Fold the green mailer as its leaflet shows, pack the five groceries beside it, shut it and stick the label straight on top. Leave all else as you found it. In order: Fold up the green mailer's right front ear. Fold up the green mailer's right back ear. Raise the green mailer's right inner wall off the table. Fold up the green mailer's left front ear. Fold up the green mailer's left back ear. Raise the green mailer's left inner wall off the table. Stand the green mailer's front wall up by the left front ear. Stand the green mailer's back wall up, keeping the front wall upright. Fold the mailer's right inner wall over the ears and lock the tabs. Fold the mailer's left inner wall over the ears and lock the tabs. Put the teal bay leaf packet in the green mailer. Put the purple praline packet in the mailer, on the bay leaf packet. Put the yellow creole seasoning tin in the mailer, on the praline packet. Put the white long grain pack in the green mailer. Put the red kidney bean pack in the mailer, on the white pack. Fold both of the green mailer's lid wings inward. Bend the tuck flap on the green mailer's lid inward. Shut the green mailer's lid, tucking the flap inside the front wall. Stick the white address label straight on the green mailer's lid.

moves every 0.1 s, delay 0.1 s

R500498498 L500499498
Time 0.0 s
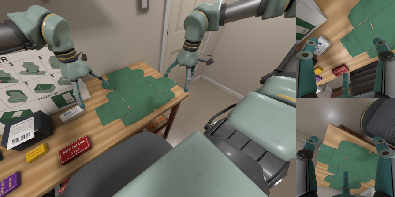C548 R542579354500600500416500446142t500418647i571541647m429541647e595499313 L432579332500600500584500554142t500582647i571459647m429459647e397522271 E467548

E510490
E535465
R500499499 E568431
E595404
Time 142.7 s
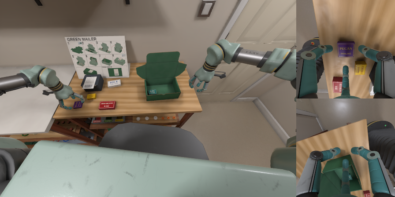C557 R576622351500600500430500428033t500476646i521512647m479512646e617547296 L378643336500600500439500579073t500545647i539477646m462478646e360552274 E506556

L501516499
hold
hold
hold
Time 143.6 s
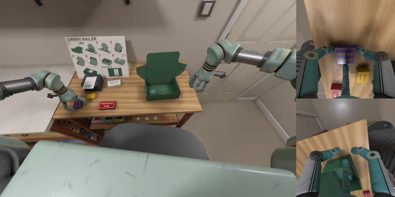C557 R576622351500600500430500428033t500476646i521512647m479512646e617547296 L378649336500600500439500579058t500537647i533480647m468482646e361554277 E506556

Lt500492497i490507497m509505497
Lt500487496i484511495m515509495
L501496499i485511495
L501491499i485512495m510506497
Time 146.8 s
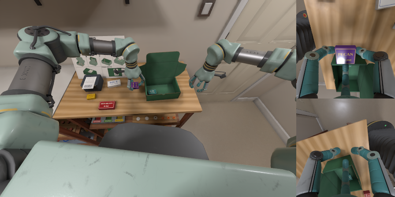C557 R576622351500600500430500429033t500476646i521512647m479512646e617547295 L481623357500600499442501582052t500536646i532482646m474485645e416544328 E506556

L569506514501501499500
L564515512501501500500
L544536508501501500500
L523552504
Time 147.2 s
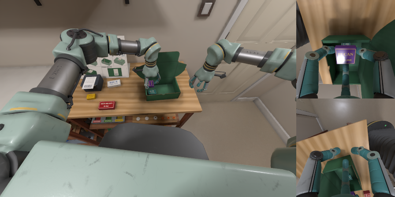C557 R575622351500600500430500428033t500476646i521512647m479512646e616547295 L505626362500600499443501582052t500536646i532482646m474486645e440548333 E506556

L505552501
L498538499
L497521499
L498511498
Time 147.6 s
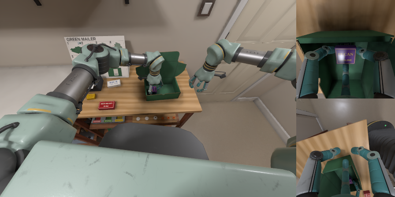C557 R575622351500600500430500428033t500476646i521512647m479512646e616547295 L509643363500600500444500583052t500536646i532482646m474486645e449560333 E506556

L499505498
hold
hold
Lt500487496m506504497
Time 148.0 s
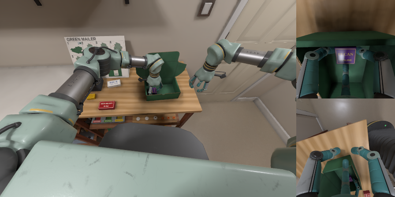C557 R575622351500600500430500428033t500476646i521512647m479512646e616547295 L509645363500600500444500583052t500536646i532482646m474486645e449562333 E506556

hold
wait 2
L498498499
L497499499
hold
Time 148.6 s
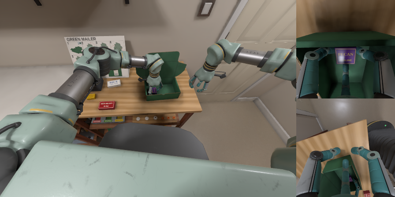C557 R575622351500600500430500428033t500476646i521512647m479512646e616547295 L508645363500600500444500583052t500536646i532482646m474486644e449562333 E506556

hold
Li486514494m505504499
hold
hold
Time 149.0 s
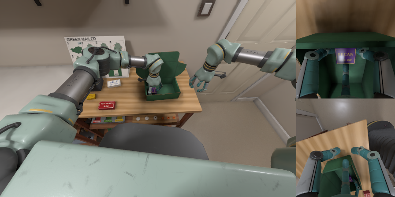C557 R575622351500600500430500428033t500476646i521512647m479512646e617547295 L508645363500600500444500583052t500536646i532482646m474486645e448562333 E506556

Lt500493498i492508497m503502499
Lt500499500i499501500m501500500
Lt500501500i501499500m499499500
Lt500502500i502499500m498499500
Lt500503500i503499500m497498500
Lt500506500i505497500m492495500
Li505497500m492495501
Li503498500m493496501
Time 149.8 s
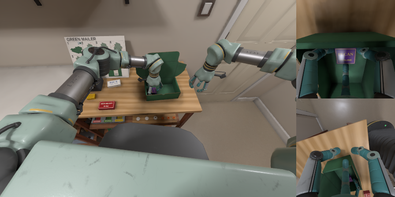C557 R575622351500600500430500428033t500476646i521512647m479512646e616547295 L508645363500600500444500583061t500541646i535480646m470483645e448562333 E506556

Lt500501500i501499500m496497501
Lm497498501
hold
hold
L499487499
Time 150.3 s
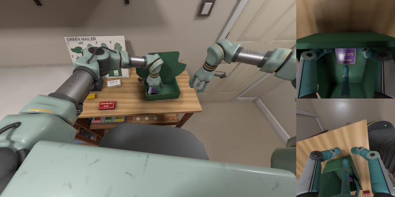C557 R575622351500600500430500428033t500476646i521512647m479512646e617547295 L508645363500600500444500583071t500544646i538478646m462478647e448562333 E506556

L499463499
L492444497500502500500
L479439492500508500500
L462450486500514500500
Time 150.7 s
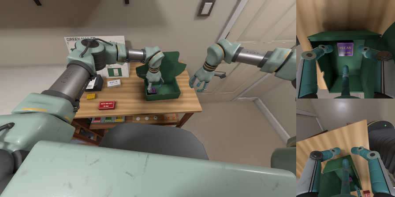C557 R575622351500600500430500428033t500476646i521512647m479512646e616547295 L507633363500600500445500583072t500544646i538478646m462478647e446556333 E506556

L445470482500521500500
L434487479499525500500
L429496479499528500500
L429498481499528500500
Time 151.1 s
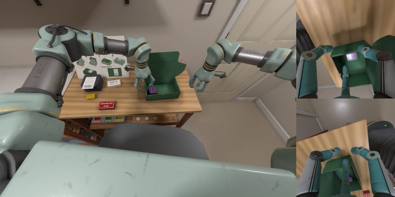C557 R575622351500600500430500428033t500476646i521512647m479512646e617547295 L488623357500600501467500595072t500544646i538478646m462478647e428545332 E506556

L429499484499528500500
L428499488500528500500e443490474
L428499490500528500500
L427499492500528501500
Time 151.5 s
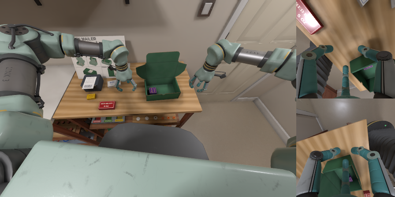C557 R576622351500600500430500428033t500476646i521512647m479512646e617547295 L463623352501600500502500600072t500544646i538478646m462478647e405542324 E506556

L427499492499528501500
L427499493500528501500
L427499493500528500500
L428499493500528500500
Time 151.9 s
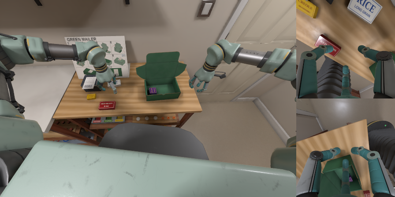C557 R576622351500600500430500428033t500476646i521512647m479512646e617547295 L437623350500600500535500594072t500544646i538478646m462478647e387539311 E506556

L428499493500528500500
L428499493500528501500e469508463
L428500492500528501500
L436510493500525501500e479516471
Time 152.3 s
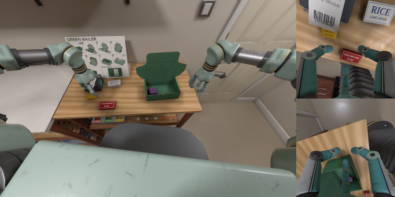C557 R576622351500600500430500428033t500476646i521512647m479512646e617547296 L412623348501600500564500576072t500544646i538478646m462478647e373541296 E506556

L454531495500518501500e489520485
L474540496500511501500e497523498
L489529498e501515503
Le502506504
